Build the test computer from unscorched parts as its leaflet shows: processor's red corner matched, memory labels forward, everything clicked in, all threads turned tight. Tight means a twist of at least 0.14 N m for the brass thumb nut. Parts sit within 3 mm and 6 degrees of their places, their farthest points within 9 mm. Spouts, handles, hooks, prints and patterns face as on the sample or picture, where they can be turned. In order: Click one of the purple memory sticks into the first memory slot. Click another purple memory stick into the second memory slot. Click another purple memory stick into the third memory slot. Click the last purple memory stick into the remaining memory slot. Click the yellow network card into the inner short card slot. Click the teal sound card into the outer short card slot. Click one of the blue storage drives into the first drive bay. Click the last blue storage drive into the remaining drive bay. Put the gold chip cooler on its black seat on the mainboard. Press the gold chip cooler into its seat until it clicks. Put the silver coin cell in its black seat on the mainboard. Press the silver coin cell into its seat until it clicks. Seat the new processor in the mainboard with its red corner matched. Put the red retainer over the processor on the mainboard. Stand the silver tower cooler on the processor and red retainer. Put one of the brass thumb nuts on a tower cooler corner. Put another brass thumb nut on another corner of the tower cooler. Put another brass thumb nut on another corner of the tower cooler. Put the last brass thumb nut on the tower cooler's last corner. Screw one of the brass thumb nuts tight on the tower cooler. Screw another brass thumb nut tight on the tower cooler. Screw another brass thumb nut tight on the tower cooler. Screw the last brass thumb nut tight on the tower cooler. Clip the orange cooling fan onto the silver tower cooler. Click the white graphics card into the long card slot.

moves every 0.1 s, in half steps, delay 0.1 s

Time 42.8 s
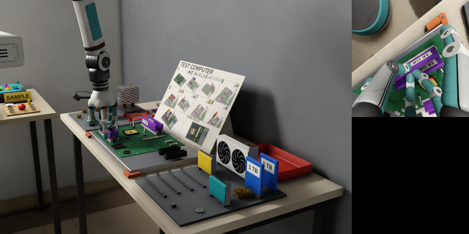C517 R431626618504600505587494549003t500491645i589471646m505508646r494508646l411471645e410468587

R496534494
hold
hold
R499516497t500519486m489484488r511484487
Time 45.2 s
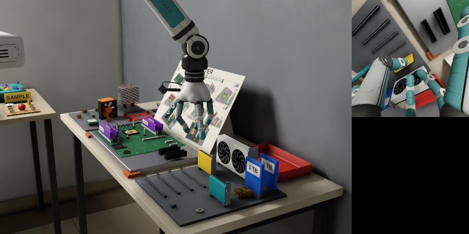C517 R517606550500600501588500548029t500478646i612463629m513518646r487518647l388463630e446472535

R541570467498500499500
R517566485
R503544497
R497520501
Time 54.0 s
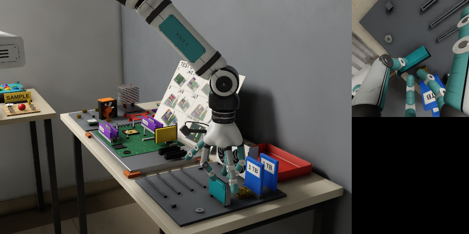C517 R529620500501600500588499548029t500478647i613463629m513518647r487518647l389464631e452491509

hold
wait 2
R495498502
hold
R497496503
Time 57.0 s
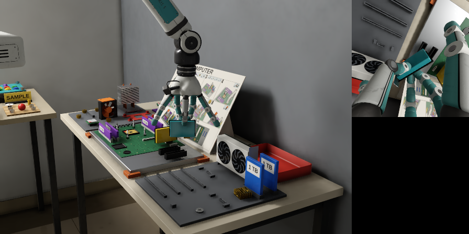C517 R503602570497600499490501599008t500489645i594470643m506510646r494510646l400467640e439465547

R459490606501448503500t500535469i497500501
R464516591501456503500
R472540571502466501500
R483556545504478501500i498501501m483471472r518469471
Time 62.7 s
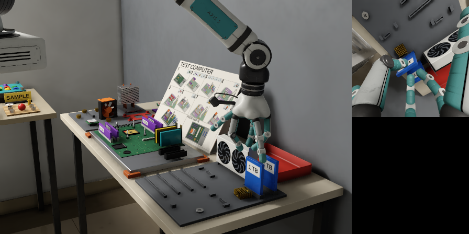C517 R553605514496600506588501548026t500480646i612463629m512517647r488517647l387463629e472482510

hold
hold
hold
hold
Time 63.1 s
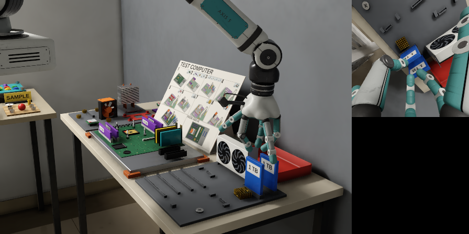C517 R553604513497600506588500548026t500480646i612463629m512517647r488517647l387463629e473482510

hold
hold
hold
hold
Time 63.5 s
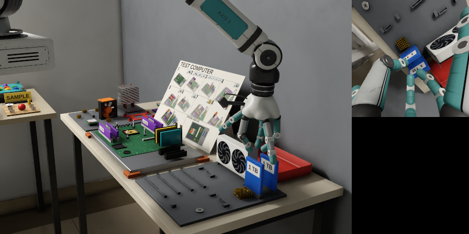C517 R554605513496600506588500548026t500480646i612463629m512517647r488517647l387463629e473482510

R497508501
R497520501
R498524499
R498520499
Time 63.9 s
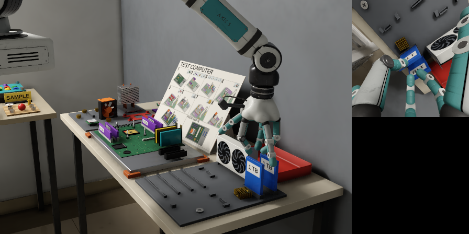C517 R554608513496600506588500548026t500480646i612463629m512517647r488517647l387463629e474485510

hold
hold
hold
R497498501
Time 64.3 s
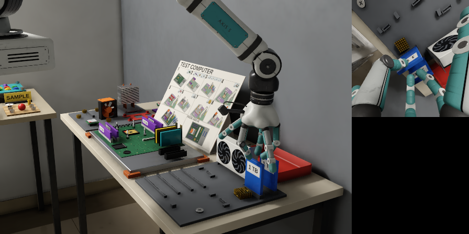C517 R554610513497600506588500548026t500480646i612463629m512517647r488517647l387463629e474486510

R498500499501500498500t500501500m499499500r501498500
R496510499503500499500t500504500m497496500r503495500
R496520499503500497500
R498522499t500504500m497496500r503495499
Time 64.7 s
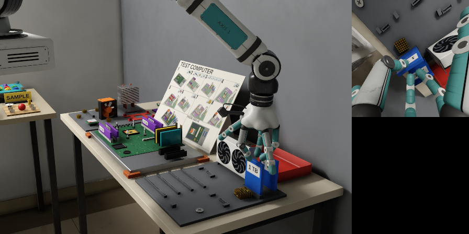C517 R554613513498600507588499548019t500483646i612463629m511514647r490514647l387463629e474488509

R497518501t500504501m497496500r504495500
Rt500504500m497496500r503496500
Rt500505500m497496500r503496500
R496482499t500502499m496495499r501498499
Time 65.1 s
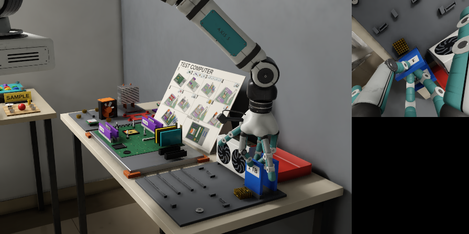C517 R554615513498600507588498548010t500487647i612463629m508510647r493510648l387463629e474490509

R496466500500498500500t500500499m496495499r501499499
R487444512500492500500t500516490i498501502m491488491r510487490l502501502
R473432526500482500500t500531477i494502505m484479480r517477479l505502504
R452438552500466500500t500538465m479472469r522470469l506502505
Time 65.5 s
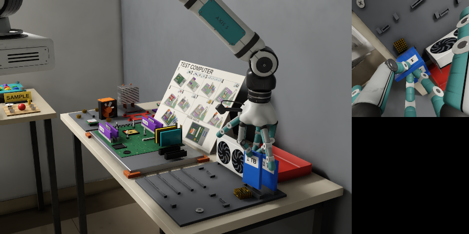C517 R551605516498600507584498554005t500488646i610464631m506508647r494508646l389464631e472479511

R432456575498452499500t500537467i494502505r521471470l506502505
R424468584498444499500i494502505m481472471l506502505
R421474587499442502500t500535468i494502505l506502505
R419476587499442502500i494502504l506502504
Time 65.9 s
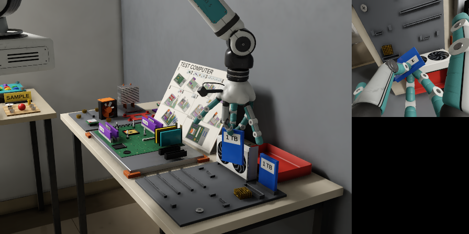C517 R538598531496600505560498580004t500489645i604466637m505508646r494508646l396466636e467467518

R419474587500442500500i494502504l506502504
R418474588500442500500i493502504l506502504
R418476588499442502500i493502504r520470470l507502504
R419476587499442502500
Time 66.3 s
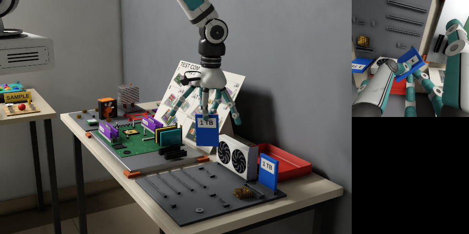C517 R520593551495600502519499598004t500489645i596469642m505508646r495508646l403468641e458455529

R420476585499442502500i495502502
R422482584500442500500i496501502l503501501
R426494581500446500500
R437520568499454502500l503501501
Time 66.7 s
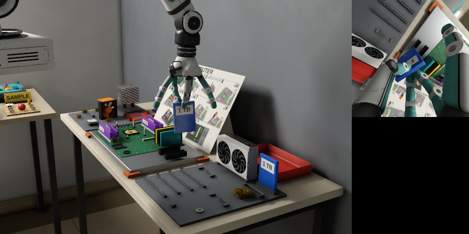C517 R500589572495600498470500595004t500489645i590471645m505508646r494508646l409470644e447447542

R452544552501464503500
R471558531502478501500
R486560514502490501500
R494550504502496501500
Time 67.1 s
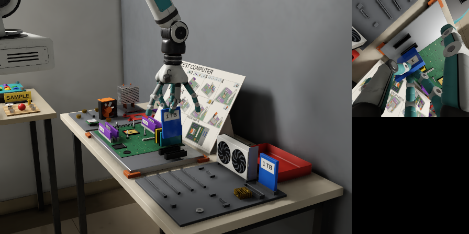C517 R493599581494600497453500588004t500489645i590471645m505508646r494508646l411471645e447452549

R498534499
R499516497501500498500
R499504497
hold
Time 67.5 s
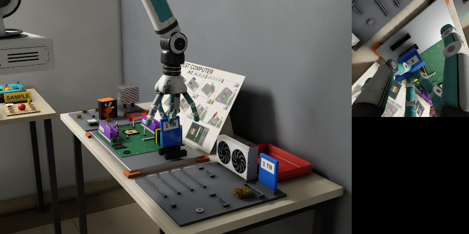C517 R493606581494600497452500588004t500489645i590471645m505508646r494508646l411471645e450458552

Rt500535469r519469469
hold
hold
R501498496
hold
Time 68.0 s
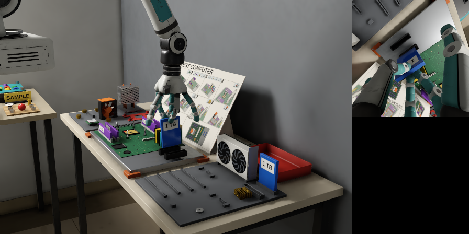C517 R493606581494600497452500588004t500489645i590471645m505508646r494507646l411471645e450458552

R500498496
hold
hold
R499498497502500507500
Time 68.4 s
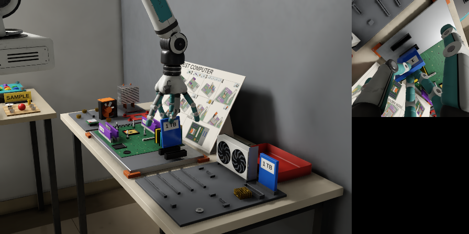C517 R493606581494600497452500588004t500489645i590471645m505508646r494507646l411471645e450458552

R497498497503498514500
hold
hold
hold
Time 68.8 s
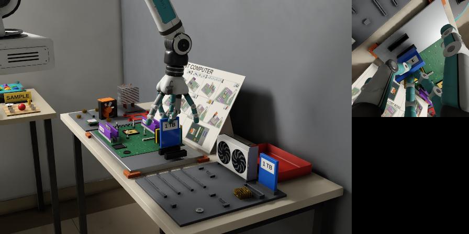C517 R493606580488599498451496587004t500489645i590471645m505508646r494507646l411471645e451459551

hold
R497504501499500502500
R497510501
R497512501m482471470
R498510499
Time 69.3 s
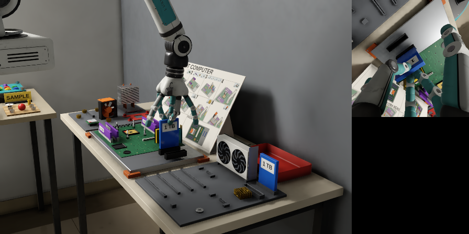C517 R492608581487599498451496587004t500489645i590471645m505508646r494507646l411471645e452460551

R499506497
hold
Rr518468468
R499498497502500501500
hold
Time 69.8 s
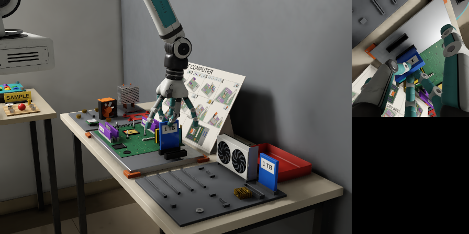C517 R492609581487599498451496587004t500489645i590471645m505508646r494507646l411471645e453462552

hold
R498504499
R498512499
R499516497
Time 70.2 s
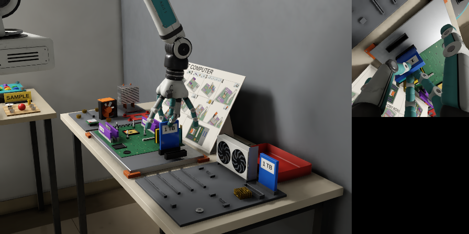C517 R492610581487599498451495587004t500489645i590471645m505508646r494507646l411471645e453463552

R499518497
R499520497
R499524497
R499526497t500536468m480473471r521472471
